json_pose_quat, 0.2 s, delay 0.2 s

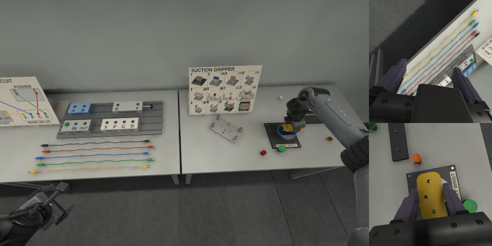R 467 -688 125, -9 -50 -86, -98 18 0, 50. L 348 423 243, 41 24 -88, 73 49 47, 94. Base. Camera 224 -15 850, 47 -11 -87, -22 -98 0
{"right": {"position": [0.467, -0.688, 0.125], "rotation": [0.200, 0.619, -0.741, 0.168], "gripper": 0.050}, "left": {"position": [0.348, 0.423, 0.243], "rotation": [0.127, 0.461, 0.853, 0.207], "gripper": 0.094}, "base": [0.000, 0.000, 0.000]}

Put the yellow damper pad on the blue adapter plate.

{"right": {"position": [0.466, -0.688, 0.119], "gripper": 0.040}}
